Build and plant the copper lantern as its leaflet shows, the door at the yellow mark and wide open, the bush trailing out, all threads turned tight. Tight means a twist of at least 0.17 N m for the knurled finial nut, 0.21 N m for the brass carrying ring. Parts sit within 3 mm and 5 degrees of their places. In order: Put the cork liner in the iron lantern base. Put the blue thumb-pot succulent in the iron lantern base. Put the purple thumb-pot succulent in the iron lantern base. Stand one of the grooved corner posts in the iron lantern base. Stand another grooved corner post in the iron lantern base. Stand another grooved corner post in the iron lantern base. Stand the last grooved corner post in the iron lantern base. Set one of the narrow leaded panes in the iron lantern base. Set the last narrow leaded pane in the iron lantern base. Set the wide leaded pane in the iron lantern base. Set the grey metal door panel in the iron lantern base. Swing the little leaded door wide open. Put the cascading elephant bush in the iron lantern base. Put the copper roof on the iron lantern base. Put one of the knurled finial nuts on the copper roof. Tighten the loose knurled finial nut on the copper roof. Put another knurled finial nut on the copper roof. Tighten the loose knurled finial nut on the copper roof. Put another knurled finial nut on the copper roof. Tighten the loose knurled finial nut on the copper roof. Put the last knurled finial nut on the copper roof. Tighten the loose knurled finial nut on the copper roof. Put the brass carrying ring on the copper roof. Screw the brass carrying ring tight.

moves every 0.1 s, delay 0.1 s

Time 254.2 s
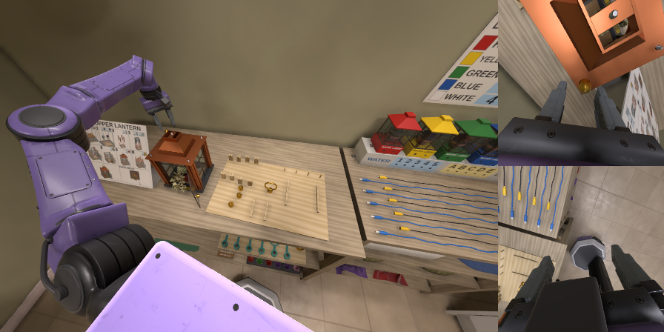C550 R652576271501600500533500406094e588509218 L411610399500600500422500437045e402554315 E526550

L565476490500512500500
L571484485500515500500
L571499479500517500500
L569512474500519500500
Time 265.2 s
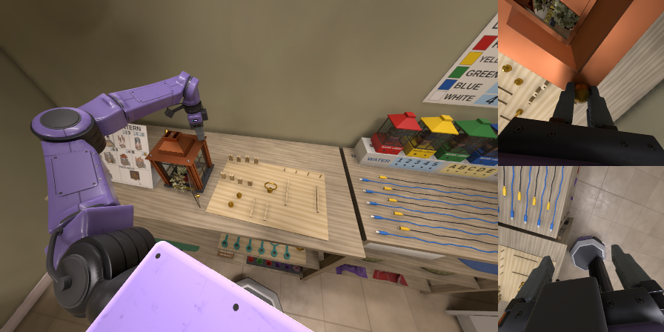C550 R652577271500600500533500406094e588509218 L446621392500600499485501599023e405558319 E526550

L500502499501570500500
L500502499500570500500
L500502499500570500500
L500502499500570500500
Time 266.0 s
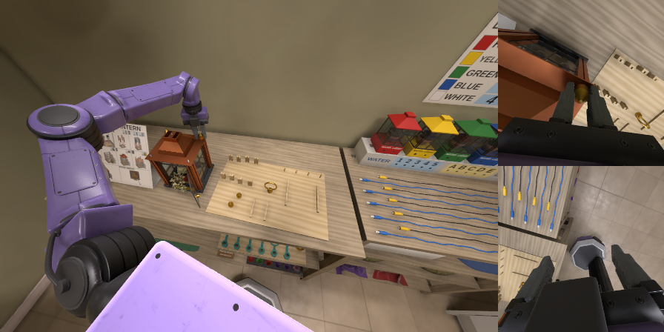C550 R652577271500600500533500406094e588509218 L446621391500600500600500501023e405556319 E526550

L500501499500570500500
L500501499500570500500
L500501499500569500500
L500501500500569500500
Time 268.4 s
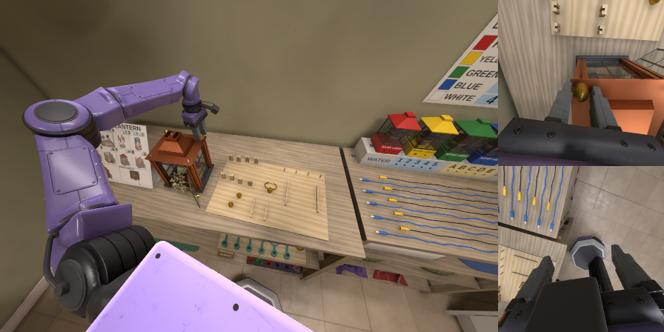C550 R652577271500600500533500406094e588509218 L446619391500600500475500403030e406553319 E526550

L500498500500428500500
L500499500500429500500
L500499500500429500500e498505500
L500499500500429500500
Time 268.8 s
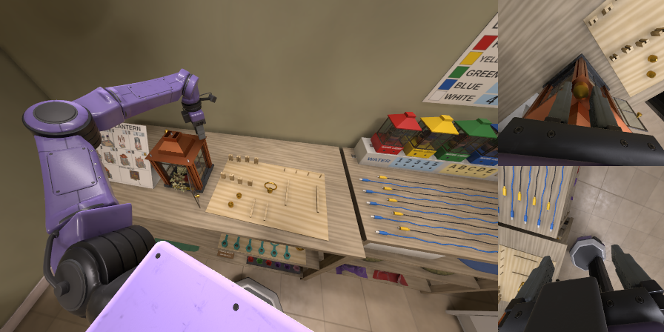C550 R652577271500600500533500406094e588509218 L446618391500600500559500419030e406553319 E526550

L500500500500428500500
L500500500500428500500
L500500500500428500500
L500500499500428500500
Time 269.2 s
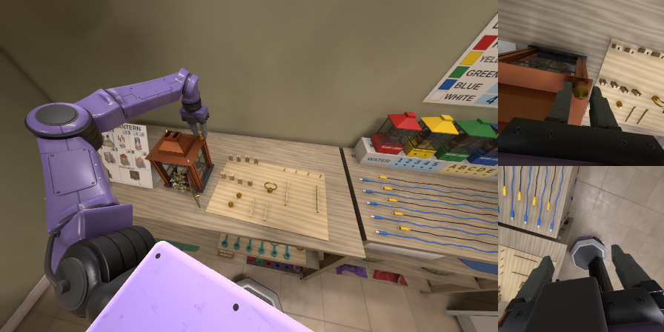C550 R652576271500600500533500406094e588509218 L446618392500600500600500495030e405555319 E526550

L500500499500428500500
L500499500500428500500
L500499500500429500500
L500499500500429500500
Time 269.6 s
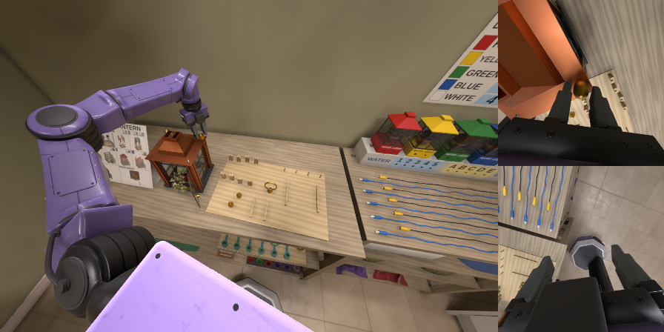C550 R652577271500600500533500406094e588509218 L446618391500600500567500574030e405556319 E526550

L500500499500429500500
L500500500500428500500
L500502500500428500500
L500504500500428500500
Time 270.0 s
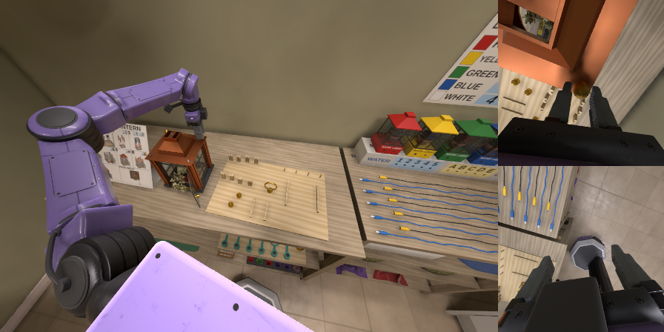C550 R652577271500600500533500406094e588509218 L446618391500600500486500599030e405557319 E526550

L500506500500428500500
L500506500500432499500
L499504500500453499500
hold
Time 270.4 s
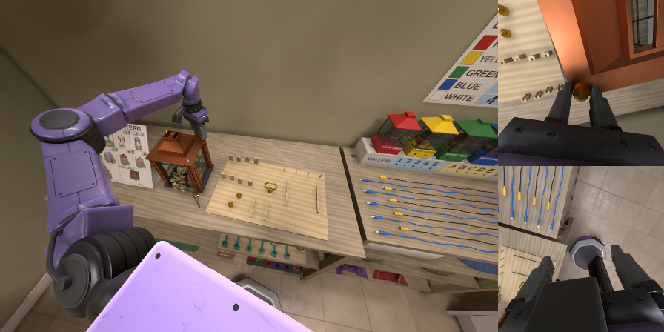C550 R652577271500600500533500406094e588509218 L446620391500600500414500552030e404558319 E526550

L500500499500494500500
hold
hold
L500500500500525500470
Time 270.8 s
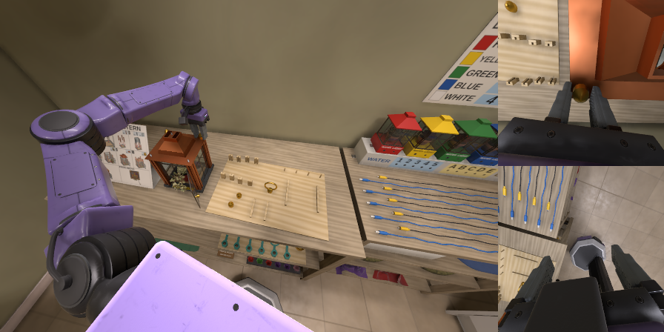C550 R652576271500600500533500406094e588509218 L446620391500600500406500533030e404559319 E526550

L500500500500549500500
L500500500500567500500
L500500500500571500500
L500500500500572500500
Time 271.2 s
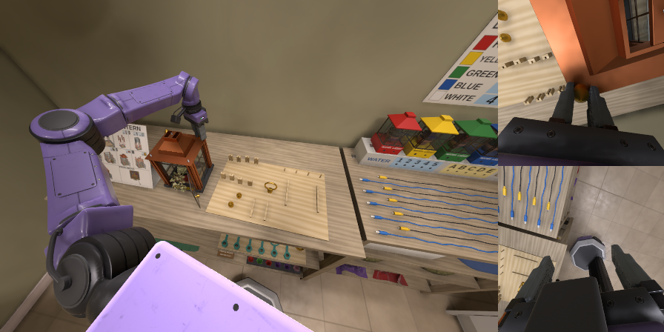C550 R652576271500600500533500406094e588509218 L446620391500600500431500572024e404558319 E526550

L500500500500572500500
L500500500500571500500
L500500499500571500500
L500500499500572500500
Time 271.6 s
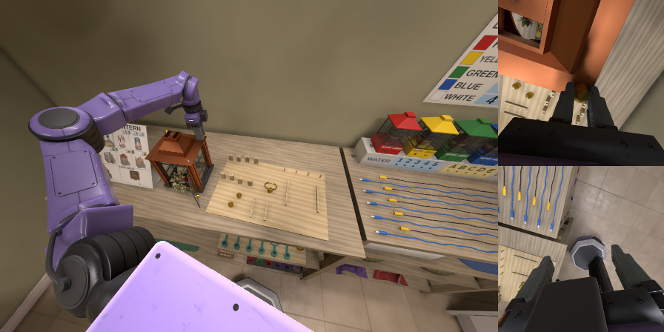C550 R652577271500600500533500406094e588509218 L446620391500600499512500599024e405557319 E526550

L500500499500572500500
L500500499500572500500
L500500499500572500500
L500500499500572500500
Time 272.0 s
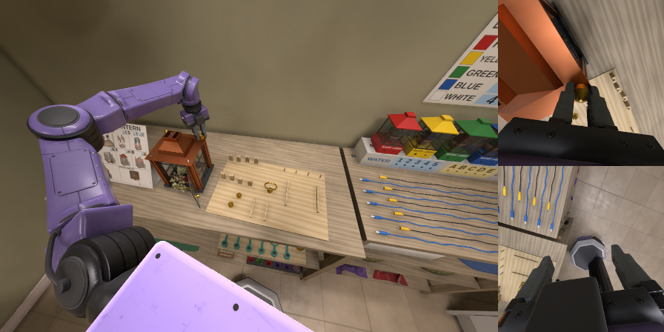C550 R652577271500600500533500406094e588509218 L446620391500600499585500553024e405556319 E526550

L500500499500571500500
L500500499501571500500
L500500499500572500500
L500500499500572500500
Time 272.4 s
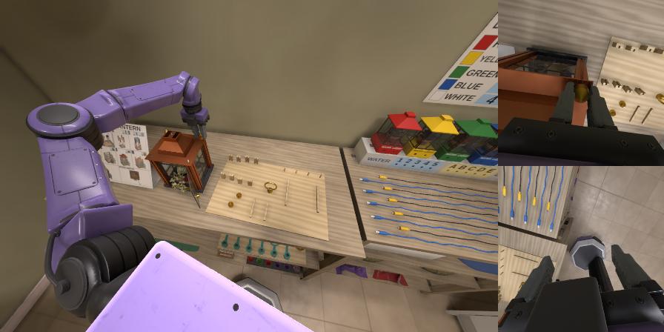C550 R652577271500600500533500406094e588509218 L446620391500600500595500468024e405555319 E526550

L500500499500572500500
L499500499500571500500
L499500499500572500500
L499500499500572500500
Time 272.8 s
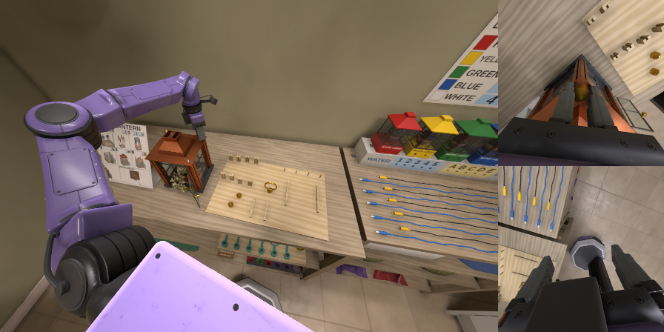C550 R652577271500600500533500406094e588509218 L446620391500600500535500406024e405554318 E526550

L499500500500572500500
L499500500500571500500
L499500500500571500500
L499500500500572500500
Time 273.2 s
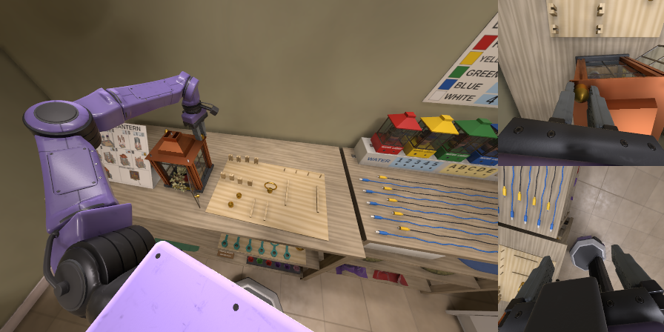C550 R652577271500600500533500406094e588509218 L446620391500600500450500413024e406553319 E526550

L499500500500568500500
L499500500500547500500
L500500500500524500500
hold
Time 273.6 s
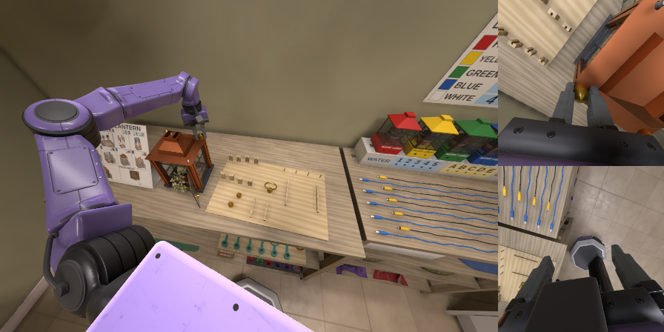C550 R652577271500600500533500406094e588509218 L446620391500600500403500476024e406553319 E526550

hold
hold
L500499500500475500510
L500498500500450500506
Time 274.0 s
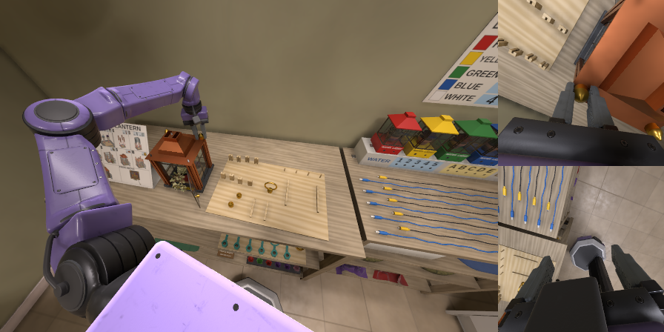C550 R652577271500600500533500406094e588509218 L446620391500600500402500482024e406553319 E526550

L500497500500433500500
L500497500500429500500
L500497500500428500500
L500496500500428500500
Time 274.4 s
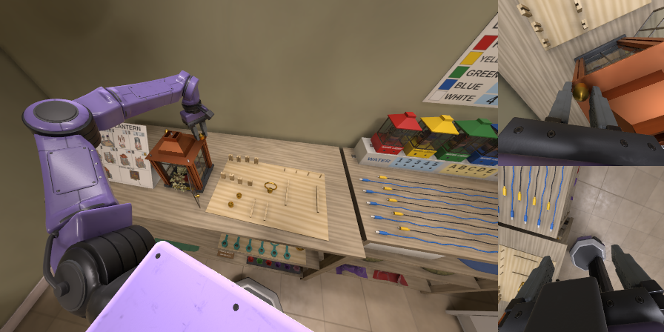C550 R652577271500600500533500406094e588509218 L446620391500600500436500424030e406553318 E526550

L500496500500429500500e498504500
L500496500500429500500
L500498500500428500500
L500499500500428500500
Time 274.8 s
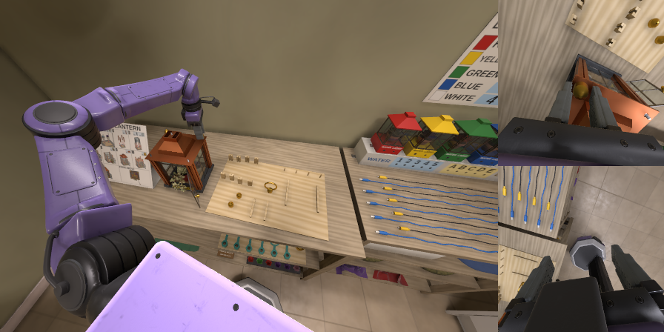C550 R652576271500600500533500406094e588509218 L446618391500600500518500402030e406554318 E526550

L500499500500428500500
L500499500500428500500
L500500500500428500500
L500500500500429500500
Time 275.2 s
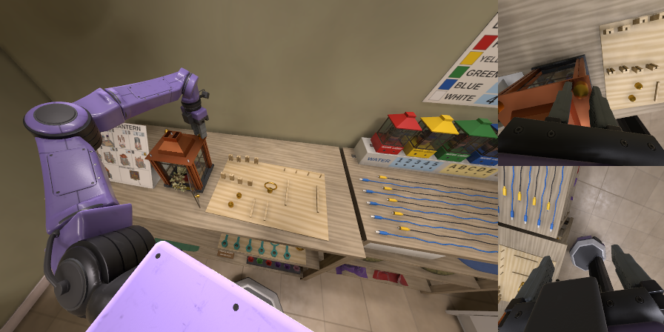C550 R652576271500600500533500406094e588509218 L446618391500600500588500453030e405554319 E526550

L500500500500429500500
L500500500500429500500
L500500500500428500500
L500500499500428500500
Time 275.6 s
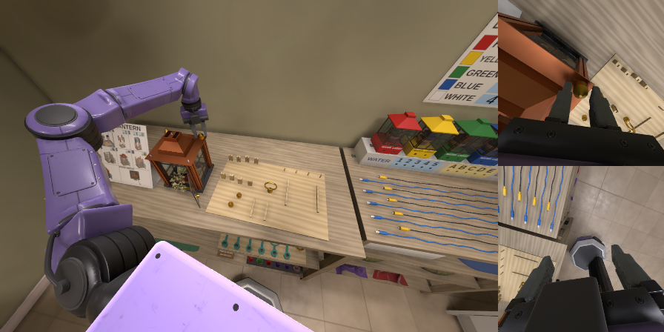C550 R652576271500600500533500406094e588509218 L446618392500600500593500538030e405555319 E526550

L500500499500428500500
L500500500499428500500
L500500500499428500500
L500500500500429500500
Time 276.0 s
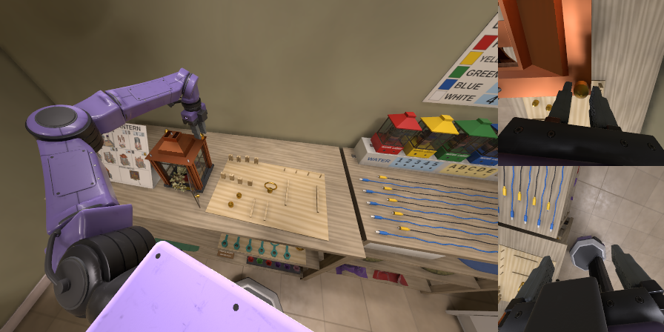C550 R652576271500600500533500406094e588509218 L446618391500600500529500596030e405556319 E526550

L500501500500429500500
L500503500500429500500
L500506500500428500500
L500507499500432500500
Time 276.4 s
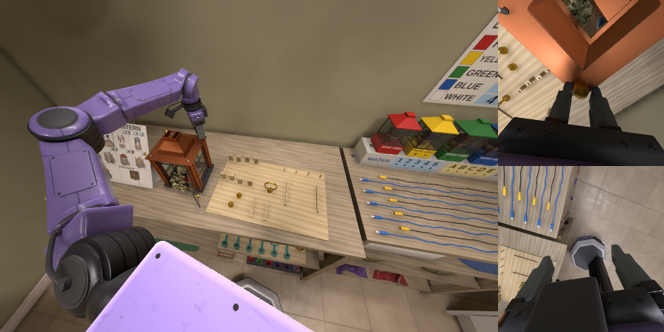C550 R652576271500600500533500406094e588509218 L446618391500600500445500583030e405557319 E526550

L500505499500453500500
L499502500500476500500
hold
L500500500
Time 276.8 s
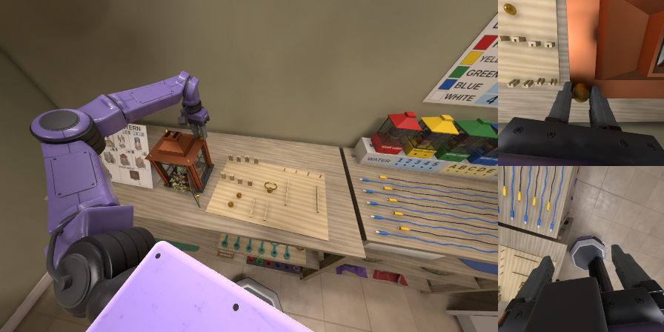C550 R652576271500600500533500406094e588509218 L446620391500600500406500534030e404558319 E526550

hold
L500500500500505500470
L500500500500525500500
L500500500500548500500
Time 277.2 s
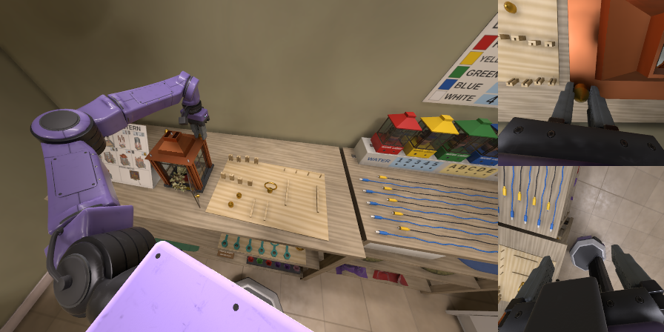C550 R652576271500600500533500406094e588509218 L446620391500600500407500536024e404558319 E526550

L500500500500565500500
L500500500500570500500
L500500500500572500500
L500500500500572500500
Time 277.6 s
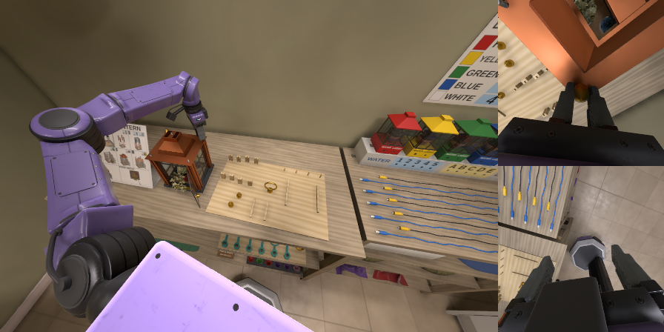C550 R652576271500600500533500406094e588509218 L446620391500600500458500591024e405558319 E526550

L500500499500572500500
L500500499500571500500
L500500499500571500500
L500500499500572500500
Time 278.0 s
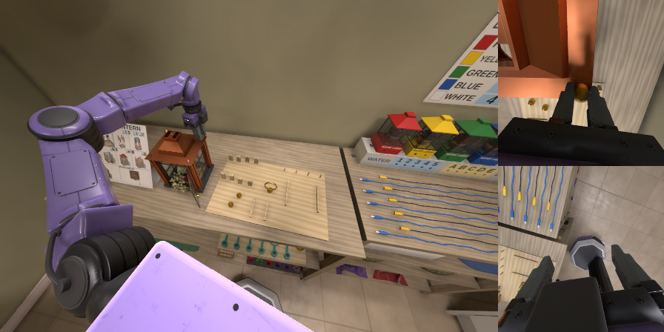C550 R652576271500600500533500406094e588509218 L446620391500600500544500590024e405557319 E526550

L500500499500572500500
L500500499500572500500
L500500499500572500500
L500500499500572500500
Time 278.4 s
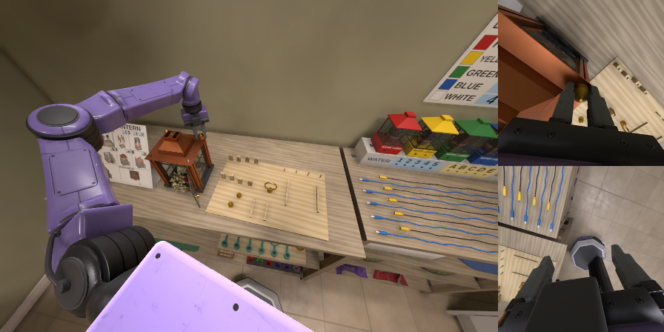C550 R652576271500600500533500406094e588509218 L446620391500600500597500523024e405556319 E526550

L500500499500572500500
L500500499500569500500
L500500499500555500500
L500500499500539500500
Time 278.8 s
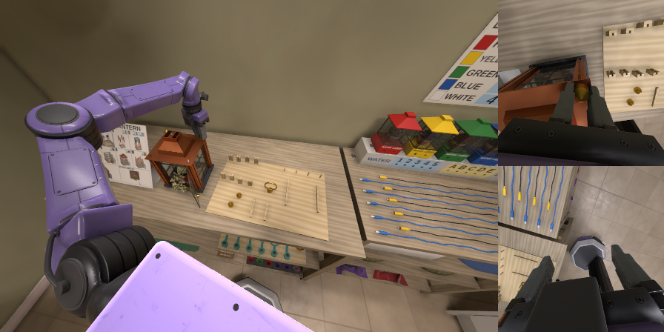C550 R652576271500600500533500406094e588509218 L446620391500600500580500440024e405555319 E526550

L500500499500528500500
L500500499500525500500
L500500499500524500500
L500500500500526500500
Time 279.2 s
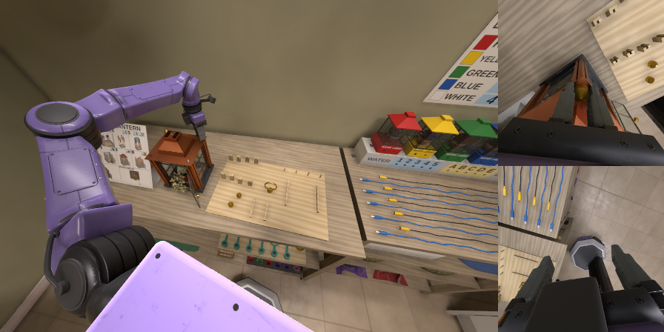C550 R652576271500600500533500406094e588509218 L446620391500600500553500415024e406554319 E526550

L500500500500540500500
L500500500501556500500
L500500500501567500500
L500500500500570500500
